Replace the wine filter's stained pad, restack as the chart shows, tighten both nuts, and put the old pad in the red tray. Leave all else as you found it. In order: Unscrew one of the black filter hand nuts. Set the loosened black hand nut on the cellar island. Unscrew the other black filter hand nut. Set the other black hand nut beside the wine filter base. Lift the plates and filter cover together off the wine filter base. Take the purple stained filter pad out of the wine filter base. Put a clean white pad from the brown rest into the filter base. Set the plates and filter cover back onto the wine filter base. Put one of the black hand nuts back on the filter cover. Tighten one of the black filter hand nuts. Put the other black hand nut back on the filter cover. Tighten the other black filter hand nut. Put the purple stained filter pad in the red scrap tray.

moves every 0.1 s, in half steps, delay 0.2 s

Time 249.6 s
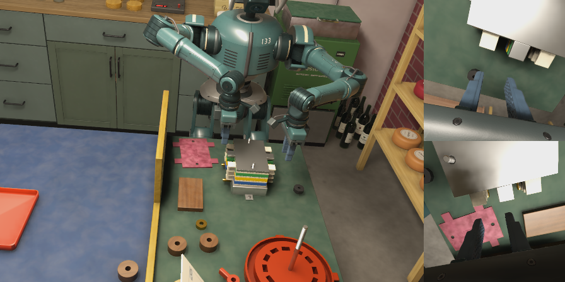C537 R529718538500600500503500400033e469644579 L585720525499600500488500599033e640673577

R435482553501500502500 L534560481500494497500
R438482553 L515580491
R446484547 L505582496
R460488533e463496537 L500564500
R475492520 L500538500
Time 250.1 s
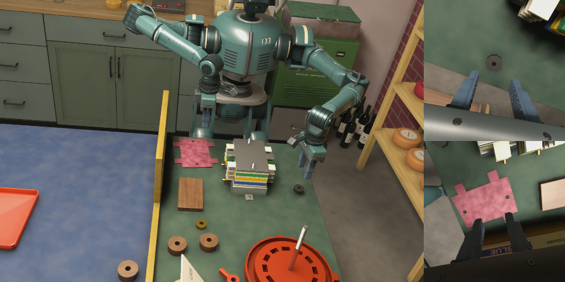C537 R513713552500600500503500400033e451642591 L599732517500600500480500598046e643679578

R489496509 L500516500
hold
hold
L498508501500488500500
L498518501498476501500
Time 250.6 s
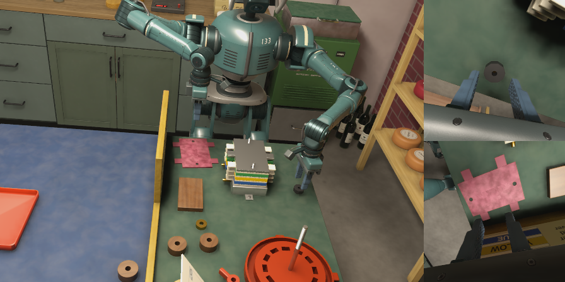C537 R507711557500600500503500400033e445641597 L599741517500600500480500598046e643683578

L499530498498470501500
L500538497500470500500
L499538498500480500500
L498530501500492500478
L500518500
